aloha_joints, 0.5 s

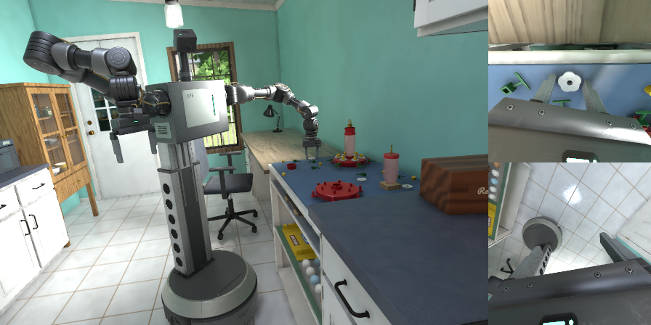R joints -2 120 8 135 -72 24 142, 316 -470 309, 0 0 -100, 0 -100 0, 110. L joints 91 78 -125 83 -55 4 37, 371 650 22, 1 0 -100, 85 52 0, 52. Torso joints 768. Base. Camera 1150 -932 481, -63 74 -25, 78 62 -10
[1.580, 1.359, -2.187, 1.442, -0.961, 0.078, 0.653, 0.47, -0.040, 2.087, 0.142, 2.354, -1.249, 0.421, 2.471, 1.00, 0.768, 0.000, 0.000, 0.000]

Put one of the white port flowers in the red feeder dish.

[1.594, 1.366, -2.182, 1.450, -0.979, 0.075, 0.651, 0.29, -0.040, 2.087, 0.142, 2.354, -1.249, 0.421, 2.471, 1.00, 0.768, 0.000, 0.000, 0.000]
